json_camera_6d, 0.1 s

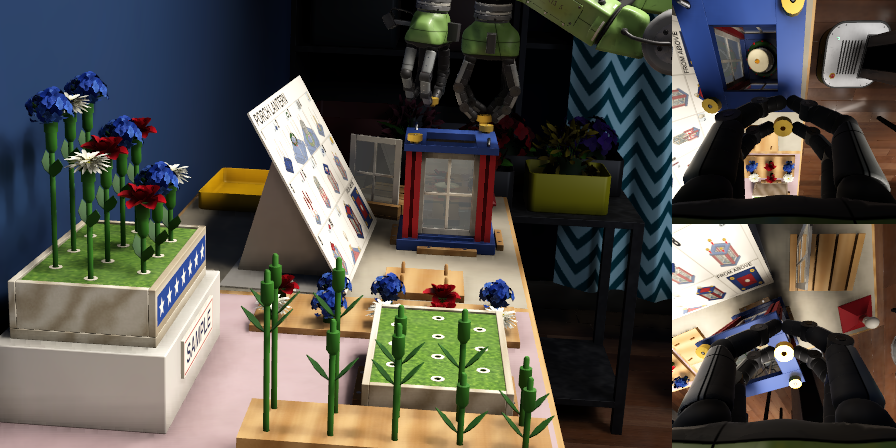R 153 -227 1986, -10 95 28, 42 -22 88, 0, tips 19 -9 143, 18 5 142, -18 17 146, -18 -18 146. L 246 -186 1844, -3 95 32, 99 7 -10, 0, tips 18 10 144, 18 -5 142, -18 -18 146, -18 17 147. Base. Camera 537, 3 -96 -26
{"right": {"position": [0.153, -0.227, 1.986], "rotation": [-0.901, -0.206, 0.382, 0.423, -0.218, 0.880], "gripper": 0.000, "thumb": [0.019, -0.009, 0.143], "index": [0.018, 0.005, 0.142], "middle": [-0.018, 0.017, 0.146], "ring": [-0.018, -0.018, 0.146]}, "left": {"position": [0.246, -0.186, 1.844], "rotation": [0.120, -0.315, 0.941, 0.992, 0.071, -0.103], "gripper": 0.000, "thumb": [0.018, 0.010, 0.144], "index": [0.018, -0.005, 0.142], "middle": [-0.018, -0.018, 0.146], "ring": [-0.018, 0.017, 0.147]}, "base": [0.000, 0.000, 0.000]}

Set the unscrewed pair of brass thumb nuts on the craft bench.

{"right": {"position": [0.198, -0.232, 2.019], "rotation": [-0.685, -0.270, 0.677, 0.725, -0.161, 0.669], "gripper": 0.000, "thumb": [0.019, -0.009, 0.143], "index": [0.018, 0.004, 0.141], "middle": [-0.018, 0.005, 0.141], "ring": [-0.018, -0.004, 0.141]}, "left": {"position": [0.235, -0.180, 1.822], "rotation": [0.475, -0.265, 0.839, 0.880, 0.154, -0.449], "gripper": 0.000, "thumb": [0.018, 0.009, 0.143], "index": [0.018, -0.005, 0.142], "middle": [-0.018, -0.005, 0.141], "ring": [-0.018, 0.003, 0.141]}, "base": [0.000, 0.000, 0.000]}
